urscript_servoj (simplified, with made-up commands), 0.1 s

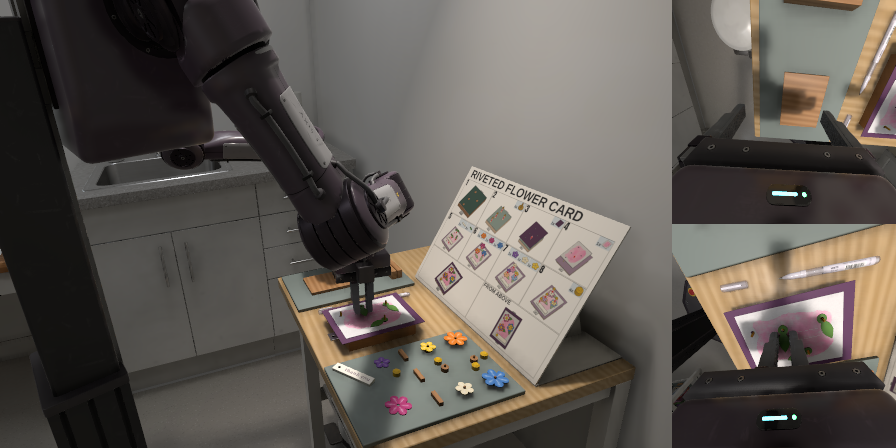R joints 21 19 -46 79 -72 -61 47, 394 -91 49, 0 -1 -100, 90 -44 0, 15. L joints 26 17 -35 72 -82 -62 91, 457 125 87, 0 0 -100, -31 -95 0, 110. Torso joints 919. Base. Camera -127 -729 567, 55 75 -37, 79 -61 -6
right: servoj([0.3623, 0.3395, -0.7970, 1.3749, -1.2631, -1.0632, 0.8290])
right: rq_move(220)
left: servoj([0.4603, 0.2941, -0.6074, 1.2606, -1.4389, -1.0861, 1.5854])
left: rq_move(0)
set_torso([0.919])
set_base([0.000, 0.000, 0.0000])

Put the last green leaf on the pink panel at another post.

right: servoj([0.3615, 0.3441, -0.8145, 1.3551, -1.2118, -1.0461, 0.7950])
right: rq_move(229)
